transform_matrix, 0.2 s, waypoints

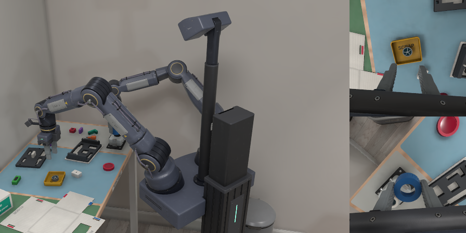R 504 103 128, 0 0 -100, 2 100 0, 47. L 463 461 144, 0 0 -100, 58 -82 0, 40. Base. Camera -995 1023 1089, 67 -59 -45, -65 -76 3
right matrix: -1.000 0.016 -0.002 0.504 0.016 1.000 0.003 0.103 0.002 0.003 -1.000 0.128; gripper: 0.047
left matrix: 0.818 0.575 0.002 0.463 0.575 -0.818 -0.002 0.461 0.001 0.003 -1.000 0.144; gripper: 0.040
base: 0.000 0.000 0.000

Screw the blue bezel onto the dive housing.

right matrix: -0.945 -0.328 0.001 0.556 -0.328 0.945 -0.002 0.051 -0.001 -0.002 -1.000 0.126; gripper: 0.035
left matrix: 0.822 0.570 0.006 0.463 0.570 -0.822 -0.001 0.461 0.004 0.004 -1.000 0.143
base: -0.001 0.000 0.000
